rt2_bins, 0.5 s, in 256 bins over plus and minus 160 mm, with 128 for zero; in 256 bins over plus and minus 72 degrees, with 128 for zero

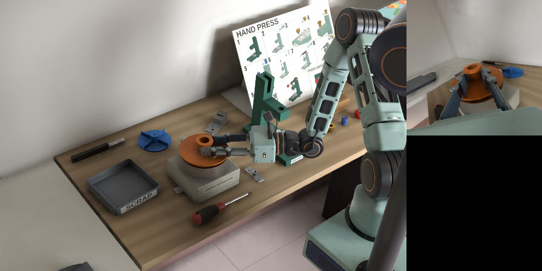R 501 136 910, 62 78 -8, 78 -62 -1, 34. Base. Camera -466 935 1949, 61 -49 -63, -61 -79 3

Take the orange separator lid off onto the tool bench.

0 128 128 136 128 128 128 255 128 128 128
